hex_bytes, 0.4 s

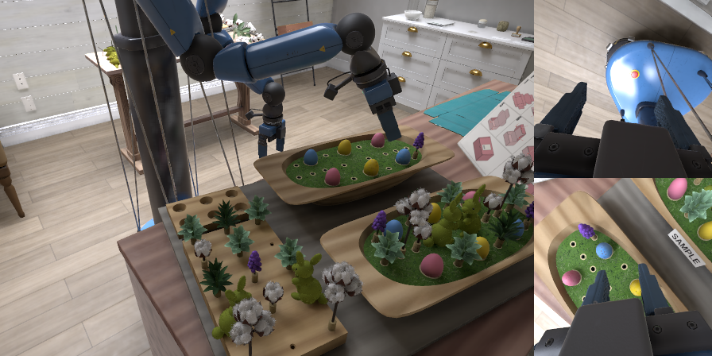R 280 353 715, 49 87 -3, -6 -1 -100, 42. L 30 657 1113, 0 100 0, -59 0 -81, 94. Base. Camera 1339, 1 57 82, 100 -2 0

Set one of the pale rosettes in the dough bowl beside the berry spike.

45AA626807907CA8DE8EE800800800800800800000800800800
